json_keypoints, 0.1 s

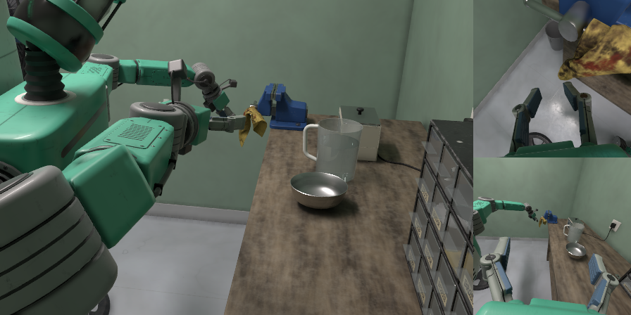R 319 -11 313, 25 95 -17, 96 -27 -11, 116. L 358 890 3, 44 36 -83, 64 -77 0, 40. Base. Camera 367 -843 579, 1 92 -39, 100 0 3
{"right": {"points": [288.4, -125.0, 332.5, 253.7, 7.9, 319.9, 383.8, -29.1, 305.5]}, "left": {"points": [305.2, 847.5, 101.6, 376.9, 867.1, 2.6, 338.5, 913.7, 2.5]}, "base": [0.0, 0.0, 0.000]}

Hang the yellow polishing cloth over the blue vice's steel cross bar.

{"right": {"points": [288.3, -125.4, 332.9, 253.7, 7.5, 320.5, 383.8, -29.6, 306.0]}, "left": {"points": [274.1, 840.0, 139.6, 357.5, 841.1, 39.8, 295.0, 919.7, 39.0]}, "base": [-0.1, 0.0, 0.000]}
